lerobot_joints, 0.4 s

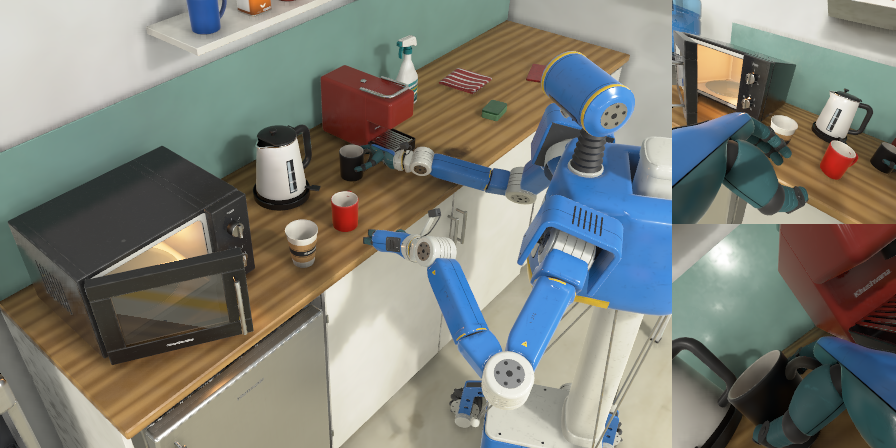R joints 12 32 1 90 15 -21 100, 708 -368 953, 81 55 -18, 56 -83 0, 72, tips 15 4 124, 21 91 125, 4 92 125. L joints 17 67 -13 139 52 -49 97, 495 124 1078, 18 -82 -54, -98 -22 0, 42, tips 15 -19 124, 21 -75 126, 4 -75 125. Torso joints 608. Base. Camera 236 1439 2171, 22 -75 -62, -96 -27 -3
{"right_j1.pos": 12.1, "right_j2.pos": 32.2, "right_j3.pos": 0.9, "right_j4.pos": 90.4, "right_j5.pos": 15.5, "right_j6.pos": -21.3, "right_j7.pos": 100.5, "right_grip.pos": 75, "right_thumb_x.pos": 15.3, "right_thumb_y.pos": 4.4, "right_thumb_z.pos": 124.3, "right_index_x.pos": 21.2, "right_index_y.pos": 91.4, "right_index_z.pos": 125.4, "right_middle_x.pos": 4.2, "right_middle_y.pos": 92.1, "right_middle_z.pos": 125.3, "left_j1.pos": 17.1, "left_j2.pos": 67.0, "left_j3.pos": -12.9, "left_j4.pos": 138.8, "left_j5.pos": 52.0, "left_j6.pos": -49.3, "left_j7.pos": 96.7, "left_grip.pos": 43, "left_thumb_x.pos": 15.4, "left_thumb_y.pos": -18.6, "left_thumb_z.pos": 124.1, "left_index_x.pos": 21.1, "left_index_y.pos": -75.1, "left_index_z.pos": 125.5, "left_middle_x.pos": 4.2, "left_middle_y.pos": -75.4, "left_middle_z.pos": 125.2, "t1.pos": 608.0, "forward.pos": 0.0, "left.pos": 0.0, "turn_left.pos": 0.0}

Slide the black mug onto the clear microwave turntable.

{"right_j1.pos": 12.2, "right_j2.pos": 32.7, "right_j3.pos": 1.4, "right_j4.pos": 92.1, "right_j5.pos": 15.8, "right_j6.pos": -23.2, "right_j7.pos": 100.6, "right_grip.pos": 58, "right_thumb_x.pos": 17.2, "right_thumb_y.pos": 42.5, "right_thumb_z.pos": 118.5, "right_index_x.pos": 20.1, "right_index_y.pos": 64.9, "right_index_z.pos": 123.6, "right_middle_x.pos": 4.2, "right_middle_y.pos": 77.6, "right_middle_z.pos": 124.3, "left_j1.pos": 16.9, "left_j2.pos": 67.1, "left_j3.pos": -12.7, "left_j4.pos": 138.9, "left_j5.pos": 52.1, "left_j6.pos": -49.2, "left_j7.pos": 96.8, "left_grip.pos": 43, "left_thumb_x.pos": 15.6, "left_thumb_y.pos": -18.3, "left_thumb_z.pos": 124.2, "left_index_x.pos": 21.0, "left_index_y.pos": -75.0, "left_index_z.pos": 125.6, "left_middle_x.pos": 4.2, "left_middle_y.pos": -75.5, "left_middle_z.pos": 125.4, "t1.pos": 608.0, "forward.pos": 0.0, "left.pos": 0.1, "turn_left.pos": 0.0}
